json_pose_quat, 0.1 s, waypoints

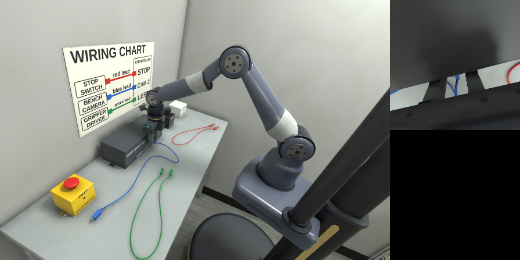R 578 215 53, 0 0 -100, 32 -95 0, 30. Base. Camera 62 679 576, 46 -71 -53, -76 -62 18
{"arm": {"position": [0.578, 0.215, 0.053], "rotation": [0.000, -0.987, -0.162, 0.000], "gripper": 0.030}, "base": [0.000, 0.000, 0.000]}

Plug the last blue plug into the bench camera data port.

{"arm": {"position": [0.576, 0.220, 0.073], "rotation": [-0.004, -0.987, -0.163, -0.001]}}
